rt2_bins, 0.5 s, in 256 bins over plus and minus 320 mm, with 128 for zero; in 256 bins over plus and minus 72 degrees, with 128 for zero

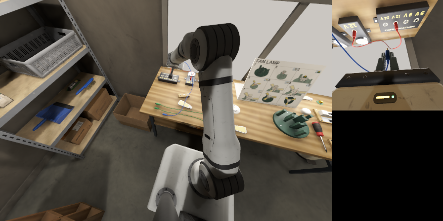R 708 319 172, 71 6 -71, -4 100 5, 11. Base. Camera -10 171 707, 51 16 -85, 30 -95 0

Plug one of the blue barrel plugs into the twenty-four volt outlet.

0 136 130 98 123 131 131 254 128 128 128
